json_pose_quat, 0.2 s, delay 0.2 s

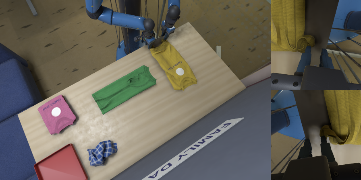R 211 -39 25, 0 9 -100, 100 1 0, 24. L 210 107 25, 0 -9 -100, -100 -1 0, 24. Base. Camera 714 -448 993, -25 15 -96, 51 86 0
{"right": {"position": [0.211, -0.039, 0.025], "rotation": [0.032, -0.703, -0.710, -0.032], "gripper": 0.024}, "left": {"position": [0.210, 0.107, 0.025], "rotation": [0.031, 0.710, -0.703, 0.029], "gripper": 0.024}, "base": [0.000, 0.000, 0.000]}

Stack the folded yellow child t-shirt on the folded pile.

{"right": {"position": [0.206, -0.039, 0.044], "rotation": [0.032, -0.702, -0.710, -0.031]}, "left": {"position": [0.205, 0.107, 0.044], "rotation": [0.032, 0.710, -0.703, 0.030]}}
